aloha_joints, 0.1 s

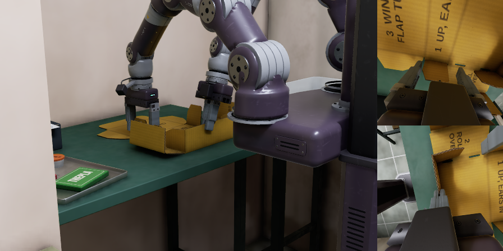R joints -24 15 38 101 43 25 -106, 368 20 61, -1 31 -95, 100 2 0, 3. L joints -9 44 19 73 0 44 -80, 537 118 42, 0 0 -100, -100 -3 0, 88. Torso joints 656. Base. Camera -617 1068 443, 69 -68 -26, -71 -71 -1
[-0.150, 0.762, 0.336, 1.269, -0.005, 0.769, -1.388, 0.94, -0.422, 0.256, 0.663, 1.766, 0.753, 0.436, -1.855, 0.03, 0.656, 0.000, 0.000, 0.000]

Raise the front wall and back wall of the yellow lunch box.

[-0.154, 0.700, 0.364, 1.338, -0.008, 0.737, -1.382, 0.94, -0.426, 0.267, 0.664, 1.764, 0.748, 0.425, -1.845, 0.03, 0.655, 0.000, 0.000, 0.000]
